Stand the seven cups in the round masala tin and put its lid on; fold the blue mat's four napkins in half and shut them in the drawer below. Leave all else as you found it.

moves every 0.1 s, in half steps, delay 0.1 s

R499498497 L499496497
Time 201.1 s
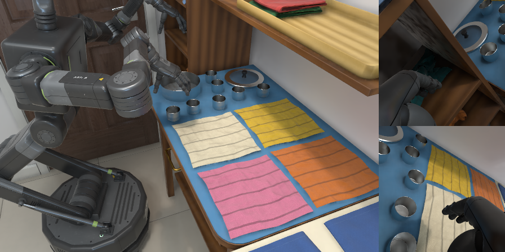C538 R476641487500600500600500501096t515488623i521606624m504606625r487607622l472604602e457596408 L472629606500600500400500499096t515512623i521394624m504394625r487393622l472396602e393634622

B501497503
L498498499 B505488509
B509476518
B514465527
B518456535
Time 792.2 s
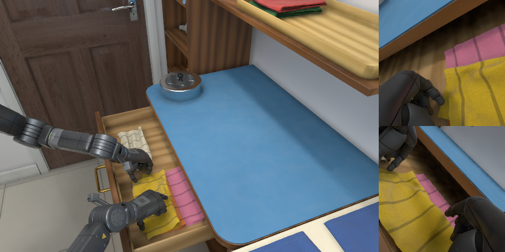C538 R463697395519595523560470574071t515488623i515605624m506544574r490541566l478539559e414650291 L448701437500600500426500433025t515481624i515426625m506457574r490460566l479461560e356659451

R498506499 L498506499
R500502500 L498502499
L498500499
hold
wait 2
L500502500499500502500t501499501
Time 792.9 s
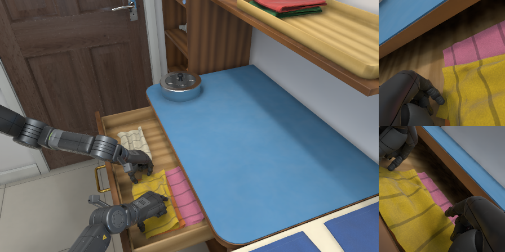C538 R463699395519595523560470574071t515488623i515605624m506544574r490541566l478539559e414649292 L448702437500600500426500433025t514481624i515425625m506457574r490460566l479461560e356659450

hold
hold
hold
R499498497 L496500498t501496500i500502500
R500498496 L494500498t501490499i500508500
R501498494 L493500497501500498500t501487499i500511500
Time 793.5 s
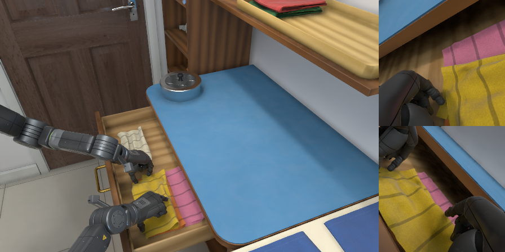C538 R463699394519595523560470574071t515488623i515605624m506544574r490541566l478539559e414649291 L448702437499600499426499433021t514478625i515427625m506457574r490460566l479461560e356659450

R501498494 L493500495i500512500
R501498494 L493500495502500496500t501493498i501507498
R501498494 L493500495t502479493i503521493m500500497r500500497l500500498
R501498494 L494500498t504467485i506531485
R501498494 L494498498503500499500t504468485i506529485m500500497r500500497l501500497
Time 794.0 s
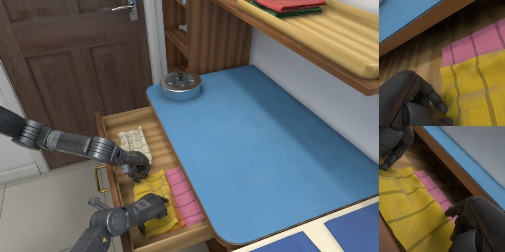C538 R464699393519595523560470574071t515488623i515605624m506544574r490541566l478539559e414649290 L446702436501600500426500433000t516460621i517447622m506457572r490460564l478461558e354660450

R501498494 L493496495t503474487i505523487m500500497r500500497l501499497
R501498494 L493496495501500498500t503479490i504519490m500500497r500500497
R501498494 L495498496501500498500t503482492i503516492m500500497r500500497l500500498
R500498496 L497498497t502487495i502512495m500500497r500500497l500500498
R499498497 L497498497501500498500t501492498i501508498m500500497l500500498
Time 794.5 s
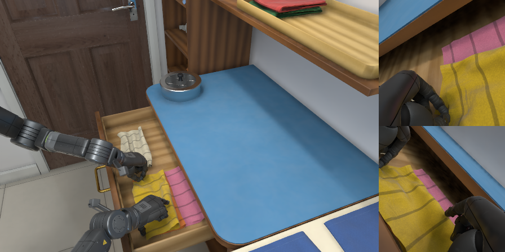C538 R464699391519595523560470574071t515488623i515605624m506544574r490541566l478539559e414648289 L445702435502600501426502433000t515456621i517447622m506457568r490460560l479460554e353660450

Lt501496499i500504499m500500497r500499497l500499498
Lt501498500i501502500m500500497l500499498
Lt501500500i500501500m500499498
Lt500501501i500499501r499498500
Lt500502501i499498501m500500501r499499501l500500501
Lt500502501i499497501m500500503r500500503l500501502
L498498499504500495500m500501505r500501504l501501503
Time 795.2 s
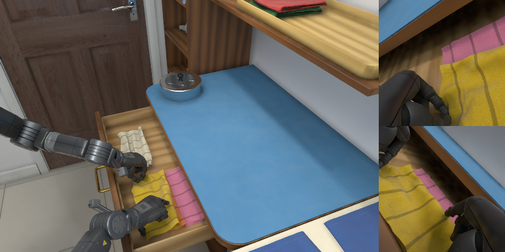C538 R464699391519595523560470574071t515488623i515605624m506544574r490541566l478539559e414648288 L445702435502600502426503433000t515460623i517446624m506456564r490458558l478459552e353660450

L496498498508500491500t500502501m500500505r500501504l501501503
L497498497511500489500m500500504l501501503
L497498497512500488500m500500503r500500502
L497498497512500488500i500499500r500500502l500500502
R499498497 L496500498512500488500
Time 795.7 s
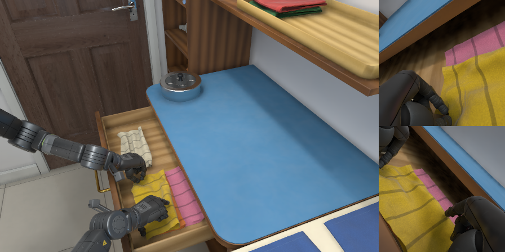C538 R464699391519595523560470574071t515488623i515605624m506544574r490541566l478539559e414648289 L445702435511599510427515434000t515461624i516443625m507456571r490459563l479461557e350662449

R500498496 L496500498m500500501
R501498494 Lt500507501i499497501m500500502r500500502l500500502
R501498494 Lt500508501
R501498494 Lt500509501m500500502
R500498496 Lt500509501i500499500r500501501
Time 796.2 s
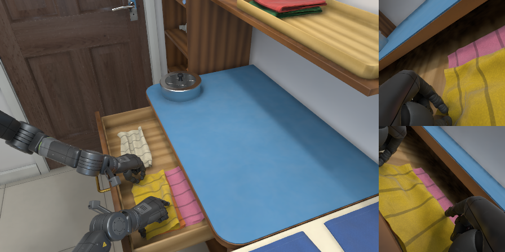C538 R465699390519595523560470574071t515488623i515605624m506544574r490541566l478539559e414648287 L445702435515598514428521434000t515463624i516440626m507457573r490459565l478461559e349662449

R500498496
R501498494 Lt500507501
R501498494
R502498496 Lt501506502
R502498496
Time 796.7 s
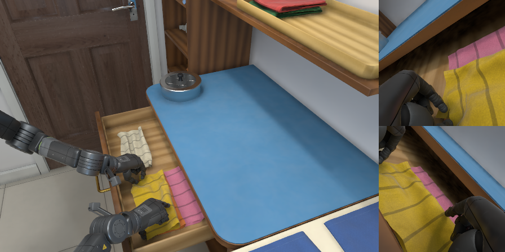C538 R465699388519595523560470574071t515488623i515605624m506544574r490541566l478539559e414647286 L445702435515598514428521434004t515467624i516440626m507456574r490460566l478461559e349662449

hold
hold
hold
R498492499t500510502i500495502 L498498499t501512501i500494500
R498488499t500515502i500489502 L498492499t501519501i499489500
R500482500t500514501i500489501 L498484499t501526499i500484500
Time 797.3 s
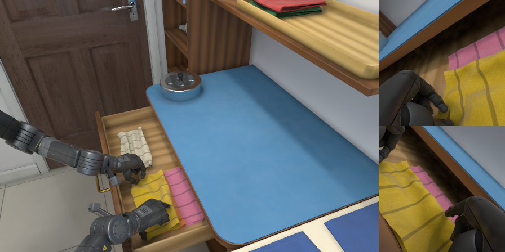C538 R465698388519595523560470574065t515493624i515603625m506544574r490541566l478539559e414647286 L445701434515598514427521434010t515471625i516437626m507456574r490460566l478461559e349662449

R500478500t500504500i500495500 L499478502t500528497i499482500e505492509
R498474499t500502500i500497500 L501472503t500517498i500486500
R497474501499502502500t500502500i500497500 L499472502500502500500t499501500
R498474499497506503500t500512500i501489501m500500498r500500499l501500499 L500470500499510502500t500493501
R498470499496510505500t500501500i500498500m499500500r500500501l501500500 L503468499498516504500t499492501
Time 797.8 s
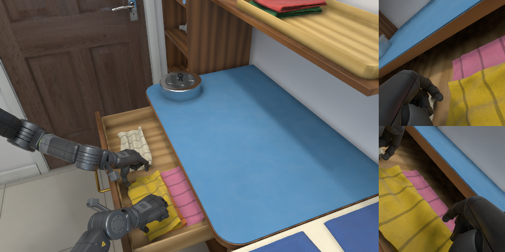C538 R465692388518596523561471574049t515504625i515591626m506544574r490541566l478539559e416645285 L445695435515598514426520435046t515497624i515416626m507456574r490460566l478461559e350660451

R498470499495514507500t500509500i500491500m500500499r500500499l501500499 L504466500498520506500
R498472499494518508500t500495499i500504499m500500501r500500501l500500501 L505466498495522507500
R499472497492520508500 L505468498495522507500
R497470497492520509500 L505466498497524507500
R499470497492518509500t500497500i500502500 L504466500497524507500
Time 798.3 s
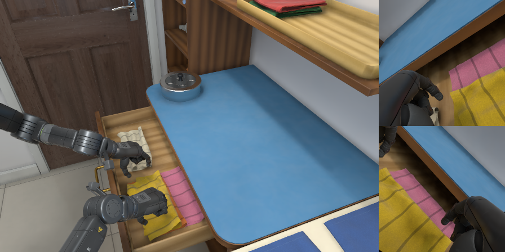C538 R465685387514598515573480565046t515505624i515590625m506543574r490541566l479539560e417645289 L447687434512599508414514450040t515491624i515416626m507456574r490460566l478461559e352656458

R498470499494518508500 L505466498496524505500
R497472497494520508500 L503468497496522505500
R499470497492520509500 L505466498497522507500e515474526
R499470497492518509500 L505466498497524507500
R499474497492518508500 L504468500498522506500
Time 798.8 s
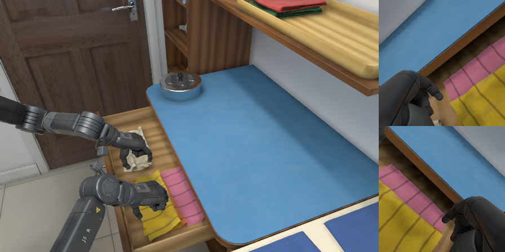C538 R465678386507600506585490551049t515503624i515591625m506544574r490541566l479539560e420644295 L449678433507600503405507470040t515491624i515416626m507456574r490460566l478461559e356650464

R499478497495514507500 L503474499496516505500
R499484497496510505500 L501482498497512503500
R498492499 L501490498
hold
hold
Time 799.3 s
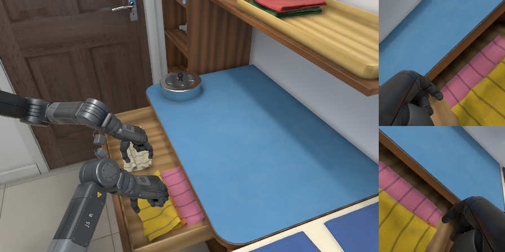C538 R465674385503600502590496543049t515503624i515591625m506544574r490541566l479539560e422643298 L449674433504600500402504481040t515491624i515416626m507456574r490460566l478461559e357647466

hold
R501496498e506494496 L496502498500496500500t500496500i500505500
R502496496 L496504498500490500500t500490500i500510500
R501496494 L494506498499484502500t501492500i501508500m500500499r500500499
R499496493 L492508499499478502500t500501500i500501500m499500500r500499500
R499496491 L492510499500474500500t500499500i500502500
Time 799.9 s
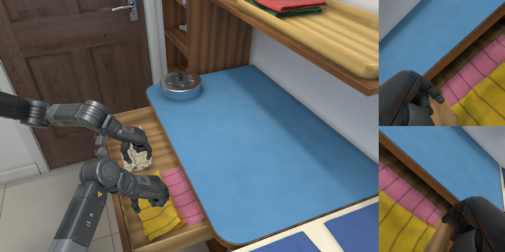C538 R465674385503600502590496543049t515503624i515591625m506544574r490541566l479539560e423642297 L449675433503600500404503473028t515483624i516424626m507456574r490460566l478461559e357650464

R501496492 L493510497500474500500t500494499i500509498
R501496492 L492512499501474503500t501478496i502523495m500500497r500500497l501500498
R501496492 L492512499501474503500t500498500i499500500m501500500r500501500l501500500
R501496492 L492510499499474502500r500500501
R501496492 L492510499499474502500m500500502r500500502
